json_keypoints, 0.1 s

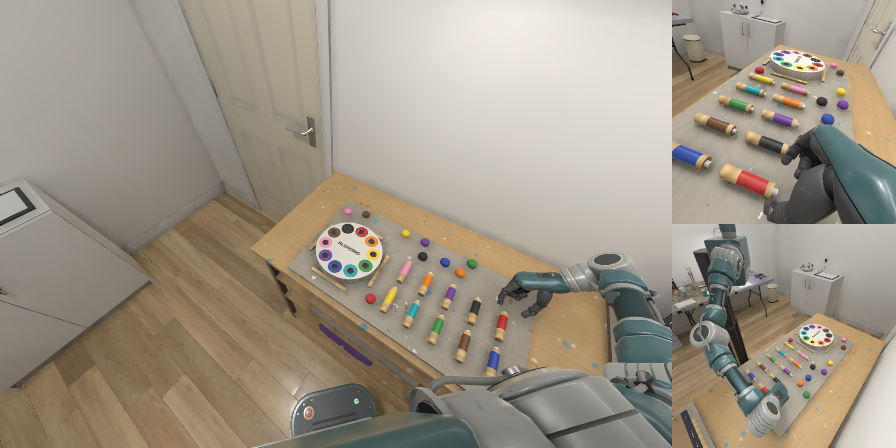R 247 -553 68, -31 32 -90, 71 70 0, 30, tips 15 16 125, 15 77 125, 6 44 74, -10 40 66, -21 39 60. Base. Camera 125 -21 716, 62 -11 -78, -19 -98 0
{"arm": {"points": [284.6, -590.6, 175.7, 229.3, -570.0, 68.3, 264.6, -535.3, 68.2], "thumb": [15.1, 15.9, 124.7], "index": [15.1, 77.1, 125.4], "middle": [6.5, 43.8, 74.4], "ring": [-10.2, 40.4, 66.2], "little": [-21.2, 39.0, 59.6]}, "base": [0.0, 0.0, 0.000]}

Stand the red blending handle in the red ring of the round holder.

{"arm": {"points": [279.7, -586.1, 162.2, 228.2, -562.0, 54.7, 256.2, -534.5, 54.6], "thumb": [15.1, 24.9, 124.7], "index": [15.1, 68.6, 125.4], "middle": [6.5, 43.0, 74.3], "ring": [-10.3, 40.2, 65.9], "little": [-20.9, 38.8, 59.5]}, "base": [0.1, 0.0, 0.000]}
